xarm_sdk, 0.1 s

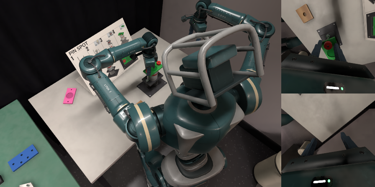R 513 -287 1027, 0 1 -100, 100 -9 0, 80. L 418 39 974, 0 1 -100, 98 -21 0, 40. Base. Camera -224 316 1767, 53 -19 -83, -34 -94 0
right.set_servo_cartesian([512.9, -286.7, 1027.1, -179.9, -0.4, 84.6])
right.set_gripper_position(616)
left.set_servo_cartesian([418.1, 39.2, 974.1, -180.0, -0.4, 77.7])
left.set_gripper_position(306)
base.move(0.0, 0.0, 0.0)

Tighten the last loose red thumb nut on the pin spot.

right.set_servo_cartesian([513.0, -287.0, 1027.0, -179.9, -0.4, 84.6])
left.set_servo_cartesian([418.2, 39.0, 973.8, -180.0, -0.4, 77.6])
